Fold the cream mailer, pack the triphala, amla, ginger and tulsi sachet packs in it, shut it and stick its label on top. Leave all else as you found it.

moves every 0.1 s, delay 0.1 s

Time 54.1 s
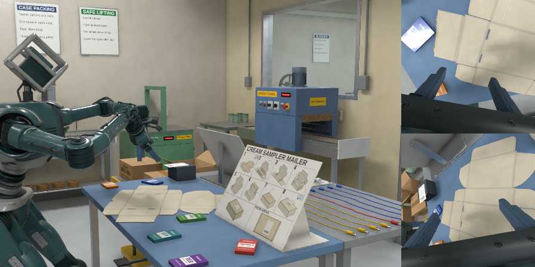C507 R451577686538577550526543414110e406558592 L432591747500600500499500400080e380535801

R478526476484506518500e503502506
R477521476485505516500e502501504
R478517477486505514500e502500504
R479514478487505513500e502501504
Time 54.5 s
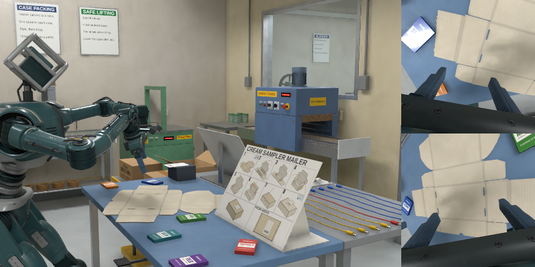C507 R442587675521594527509526404110e407559593 L432591747500600500499500400080e380535801

R481510481488504512500e502501504
R483507482489503510500e502500504
R485505484490502508500e501501502
R488504486491502507500e501501502
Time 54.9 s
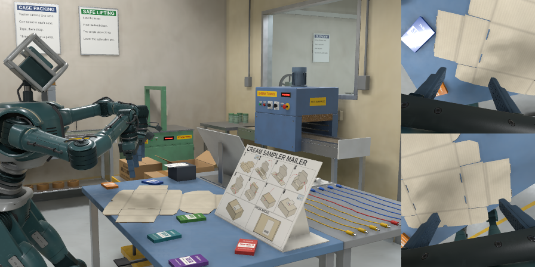C507 R434591667507599510501510400110e407559594 L432591747500600500499500400080e380535801

R490502488493501506500e501501502
R493501491495501504500
R495501494496501503500
R497500496
